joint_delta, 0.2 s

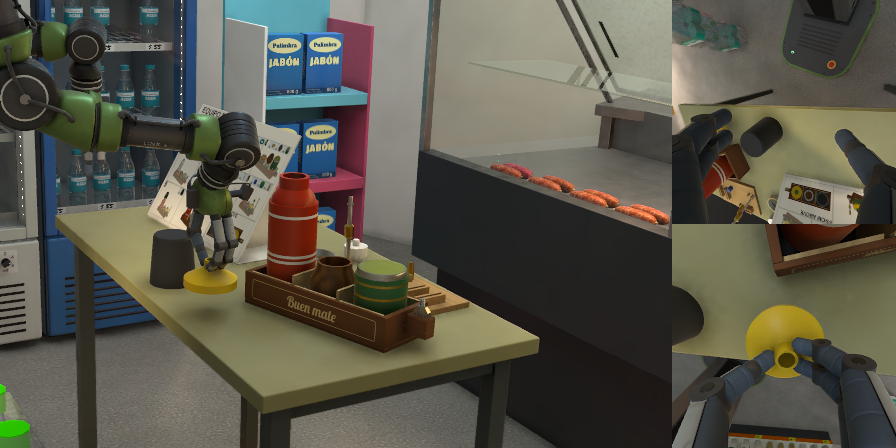R joints -13 8 74 36 -99 66, 456 -70 98, 1 0 -100, 59 -80 1, 15, tips 0 -16 144, 12 16 145, -12 16 145. L joints 1 -38 132 -15 -97 -80, 230 193 206, 10 -41 -90, -19 88 -43, 104, tips 0 61 145, 12 -60 147, -12 -60 147. Torso joints 827. Base. Camera 433 -1788 666, 13 95 -28, 99 -13 5

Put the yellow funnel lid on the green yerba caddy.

R578491572513466561485t500514494i500491497m500491497 L500500498500501500501t500500500i500500500m500499500 B500500500
